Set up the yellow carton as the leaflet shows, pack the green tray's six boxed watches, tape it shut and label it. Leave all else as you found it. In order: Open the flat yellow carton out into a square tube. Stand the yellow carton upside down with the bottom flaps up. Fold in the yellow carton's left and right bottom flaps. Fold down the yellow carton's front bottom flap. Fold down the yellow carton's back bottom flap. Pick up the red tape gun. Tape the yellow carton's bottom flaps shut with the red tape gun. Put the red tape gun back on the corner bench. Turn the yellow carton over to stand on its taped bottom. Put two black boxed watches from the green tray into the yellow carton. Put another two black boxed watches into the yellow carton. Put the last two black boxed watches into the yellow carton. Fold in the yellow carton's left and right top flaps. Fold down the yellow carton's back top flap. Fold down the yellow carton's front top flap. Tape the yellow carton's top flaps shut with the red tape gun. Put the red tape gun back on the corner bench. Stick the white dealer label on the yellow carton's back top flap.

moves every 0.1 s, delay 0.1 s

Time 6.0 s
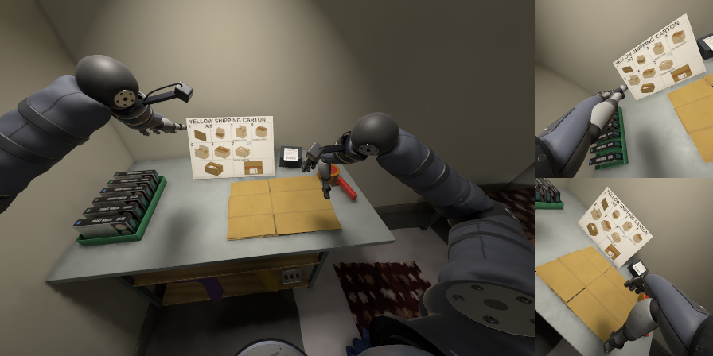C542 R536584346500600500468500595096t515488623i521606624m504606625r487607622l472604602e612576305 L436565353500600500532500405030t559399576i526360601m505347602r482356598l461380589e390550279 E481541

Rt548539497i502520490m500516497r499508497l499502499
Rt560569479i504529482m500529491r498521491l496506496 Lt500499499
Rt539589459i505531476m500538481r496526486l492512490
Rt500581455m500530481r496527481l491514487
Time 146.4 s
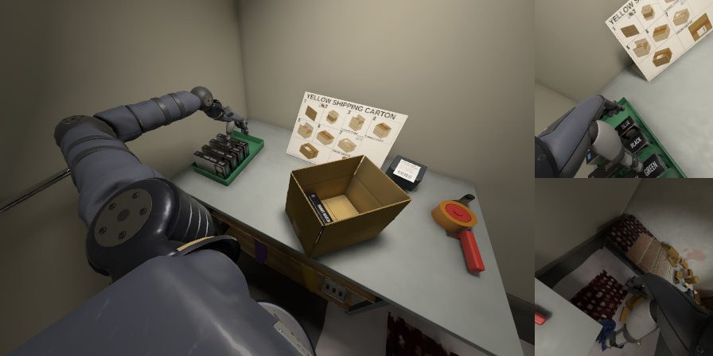C548 R666580251486599507590515458091t515494624i521599625m504599625r487599622l472600605e623542183 L469612414505600494438499422094t515508624i521400626m503398625r487397622l472399604e406555332 E548548

L464510534502492499500
L482505517
hold
L501499499
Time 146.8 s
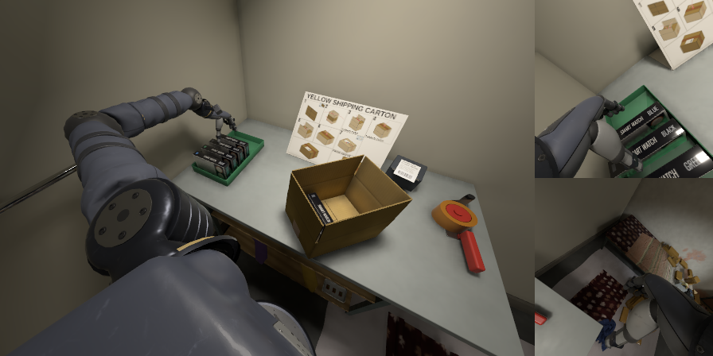C548 R666580251486599507590515458091t515494624i521599625m504599625r487599622l472600605e623542183 L457616425507600496445501417094t515508624i521400626m503398625r487397622l472399604e409555335 E548548

hold
hold
L499513499499498500500t500501500i500497499m501499500r500499500l500498499
L498524498
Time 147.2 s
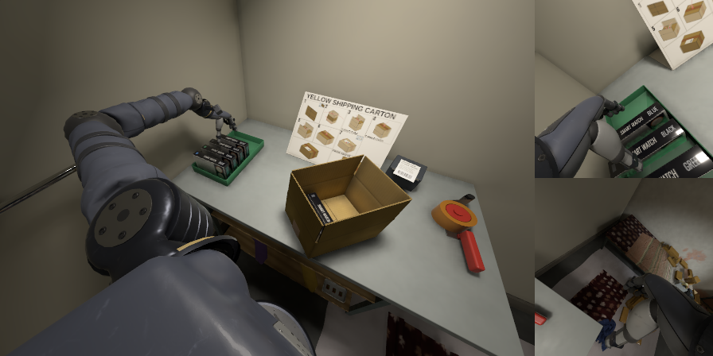C548 R666580251486599507590515458091t515494624i521599625m504599625r487599622l472600605e623542183 L457616425506600497445501416094t515508624i521400626m503398625r487397622l472399604e409555336 E548548

L499524498
L500518499i500497499m500499500
L500515499
L500513499t500495501i500500499m500504500r500504500l500503502
